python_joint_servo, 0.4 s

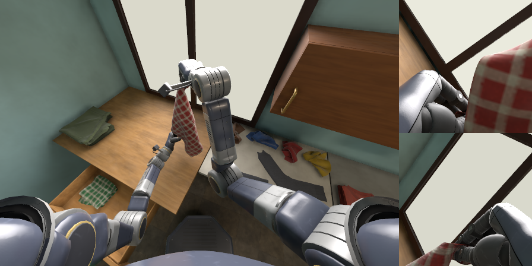R joints -35 51 4 100 -13 -82 3, 568 57 1243, 50 17 -85, 80 29 53, 0, tips 16 43 126, 23 52 126, 4 52 128, -13 47 121, -28 49 110. L joints 14 14 -16 49 136 -43 -46, 592 84 906, 39 -92 7, -92 -39 0, 0, tips 14 -46 123, 23 -52 126, 4 -46 125, -12 -47 122, -28 -49 110. Torso joints 673. Base. Head 0 52. Camera 109 1 1527, 61 0 -79, 0 -100 0
right.servo_j([-0.605, 0.883, 0.063, 1.752, -0.230, -1.426, 0.061])
right.gripper.move(0.000)
right.move_thumb(0.016, 0.043, 0.126)
right.move_index(0.023, 0.052, 0.126)
right.move_middle(0.004, 0.052, 0.128)
right.move_ring(-0.013, 0.047, 0.121)
right.move_little(-0.028, 0.049, 0.110)
left.servo_j([0.247, 0.243, -0.285, 0.859, 2.374, -0.743, -0.804])
left.gripper.move(0.000)
left.move_thumb(0.014, -0.046, 0.123)
left.move_index(0.023, -0.052, 0.126)
left.move_middle(0.004, -0.046, 0.125)
left.move_ring(-0.012, -0.047, 0.122)
left.move_little(-0.028, -0.049, 0.110)
torso.move(0.673)
base.move(0.000, 0.000, 0.000)
head.move(0.001, 0.906)

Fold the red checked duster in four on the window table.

right.servo_j([-0.605, 0.884, 0.063, 1.753, -0.230, -1.427, 0.061])
right.move_thumb(0.020, 0.085, 0.103)
right.move_index(0.018, 0.029, 0.115)
right.move_middle(0.005, 0.036, 0.119)
right.move_ring(-0.013, 0.047, 0.122)
right.move_little(-0.028, 0.049, 0.109)
left.servo_j([0.247, 0.242, -0.285, 0.860, 2.374, -0.743, -0.805])
left.move_thumb(0.021, -0.078, 0.103)
left.move_index(0.018, -0.029, 0.115)
left.move_middle(0.005, -0.037, 0.119)
